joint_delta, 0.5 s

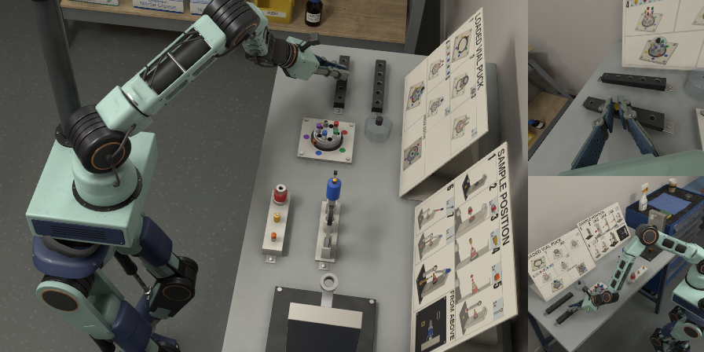R joints -38 57 27 97 49 -45 134, 503 550 51, 72 40 -56, 49 -87 0, 11. Torso joints 382. Base. Camera 492 -1057 1536, -7 63 -77, 99 13 2

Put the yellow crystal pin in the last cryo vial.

R561389520652495477552489 B500500500
